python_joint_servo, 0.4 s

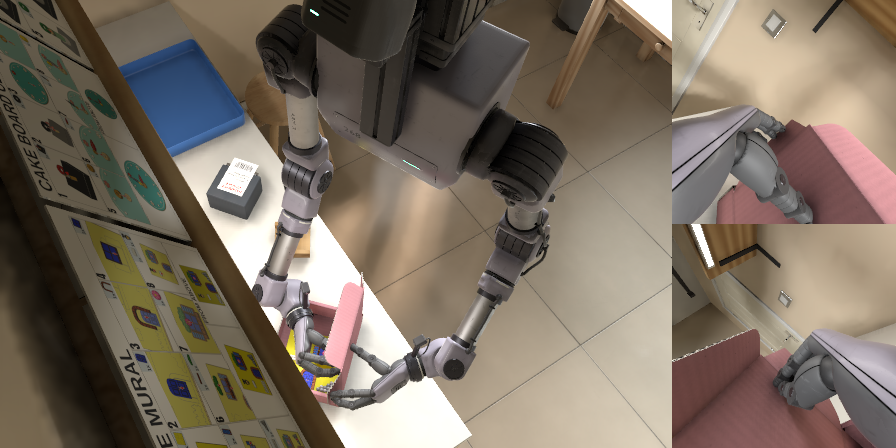R joints -2 -7 48 115 -69 -59, 313 74 197, -7 100 3, 98 6 18, 0, tips 12 46 121, 21 49 125, 5 52 125, -11 51 122, -29 52 109. L joints -22 8 83 117 -43 -39, 317 96 193, 22 -96 -20, -98 -22 0, 96, tips 14 12 123, 26 -106 124, 5 -107 125, -16 -106 122, -40 -102 103. Torso joints 749. Base. Camera 690 283 1566, -43 -26 -87, -56 83 2
right.servo_j([-0.029, -0.115, 0.843, 2.007, -1.197, -1.034])
right.gripper.move(0.000)
right.move_thumb(0.012, 0.046, 0.121)
right.move_index(0.021, 0.049, 0.125)
right.move_middle(0.005, 0.052, 0.125)
right.move_ring(-0.011, 0.051, 0.122)
right.move_little(-0.029, 0.052, 0.109)
left.servo_j([-0.377, 0.142, 1.452, 2.039, -0.745, -0.681])
left.gripper.move(0.096)
left.move_thumb(0.014, 0.012, 0.123)
left.move_index(0.026, -0.106, 0.124)
left.move_middle(0.005, -0.107, 0.125)
left.move_ring(-0.016, -0.106, 0.122)
left.move_little(-0.040, -0.102, 0.103)
torso.move(0.749)
base.move(0.000, 0.000, 0.000)

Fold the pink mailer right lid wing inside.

right.servo_j([-0.029, -0.121, 0.840, 2.004, -1.196, -1.038])
right.move_thumb(0.020, 0.080, 0.100)
right.move_index(0.019, 0.032, 0.115)
right.move_middle(0.005, 0.040, 0.119)
right.move_ring(-0.012, 0.051, 0.122)
left.servo_j([-0.336, 0.128, 1.442, 1.906, -0.842, -0.601])
left.move_thumb(0.015, 0.012, 0.123)
left.move_index(0.026, -0.104, 0.124)
left.move_middle(0.005, -0.106, 0.126)
left.move_little(-0.040, -0.102, 0.104)
